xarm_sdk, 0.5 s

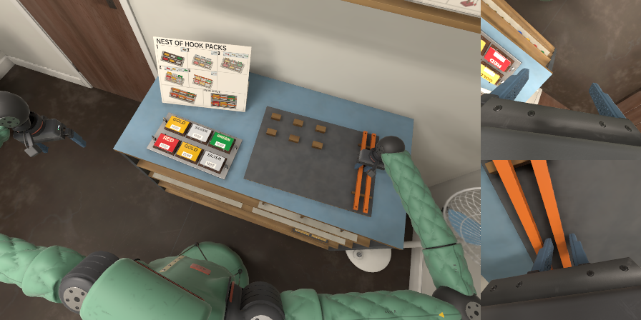R 660 -633 31, 0 0 -100, 14 99 0, 30. L 445 468 292, 0 0 -100, -34 94 0, 110. Base. Camera 214 -148 1000, 37 5 -93, 17 -99 2
right.set_servo_cartesian([660.5, -632.8, 30.8, 179.9, 0.1, 172.2])
right.set_gripper_position(233)
left.set_servo_cartesian([444.9, 468.3, 291.7, -180.0, 0.1, -160.3])
left.set_gripper_position(850)
base.move(0.0, 0.0, 0.0)

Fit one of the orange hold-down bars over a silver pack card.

right.set_servo_cartesian([660.5, -632.6, 34.6, 179.9, 0.1, 172.1])
right.set_gripper_position(86)
left.set_servo_cartesian([444.9, 468.4, 291.7, -179.9, 0.1, -160.3])
